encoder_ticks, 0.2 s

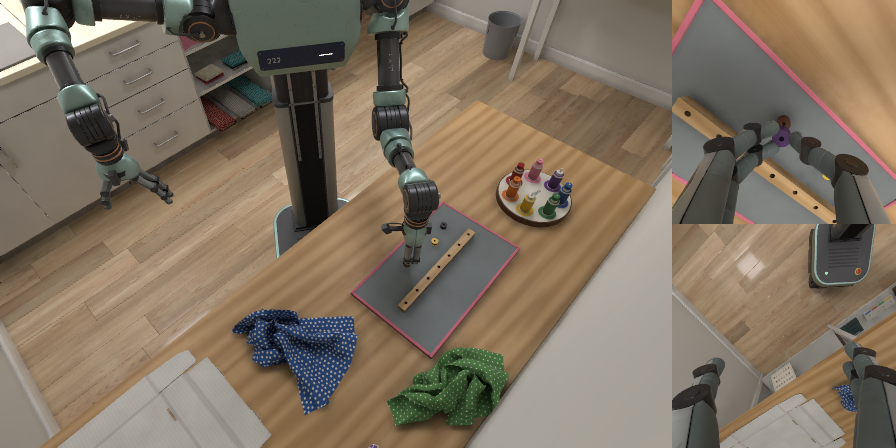R joints -19 110 112 -78 65 112, 415 -456 271, 0 0 -100, 0 100 0, 126, tips 0 -75 146, 12 74 147, -12 74 147. L joints 27 -3 75 -2 -101 -12, 559 214 65, 1 0 -100, -98 21 -1, 9, tips 0 14 145, 12 -13 146, -12 -12 146. Torso joints 808. Base. Camera 1172 -56 1056, -60 7 -80, 16 99 -3
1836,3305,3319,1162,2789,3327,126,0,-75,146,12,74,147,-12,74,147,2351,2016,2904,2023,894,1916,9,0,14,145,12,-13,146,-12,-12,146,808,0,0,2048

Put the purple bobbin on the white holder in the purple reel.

1835,3304,3318,1161,2789,3326,126,0,-75,146,12,74,147,-12,74,147,2312,2104,2981,2104,853,1900,0,0,7,142,12,-8,144,-12,-7,144,808,0,0,2048
